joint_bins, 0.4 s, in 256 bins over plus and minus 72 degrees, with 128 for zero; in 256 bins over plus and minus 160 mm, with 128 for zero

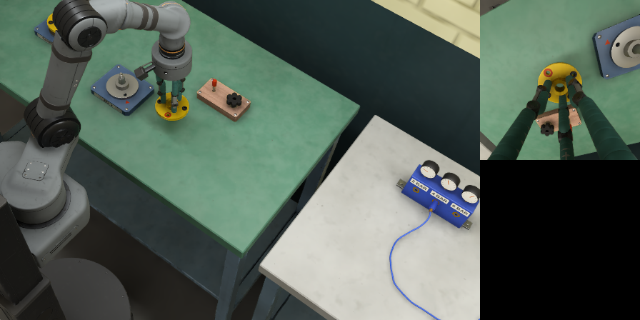R joints -27 47 15 106 -19 69 -61, 504 -41 101, 0 -1 -100, -37 93 0, 34. Torso joints 691. Base. Camera -292 -707 1401, 49 26 -83, 59 -80 9

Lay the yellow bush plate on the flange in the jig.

118 116 123 128 125 135 120 0 128 128 128 128
